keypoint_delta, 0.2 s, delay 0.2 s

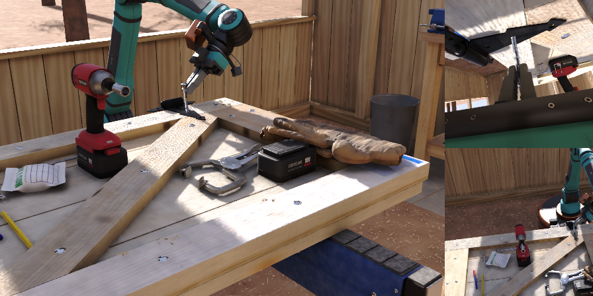R -99 345 1384, -59 68 -44, 57 -4 -82, 6. Camera 1292, -1 35 94, 100 2 0

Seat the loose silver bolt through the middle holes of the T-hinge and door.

R510549498484490510495493493
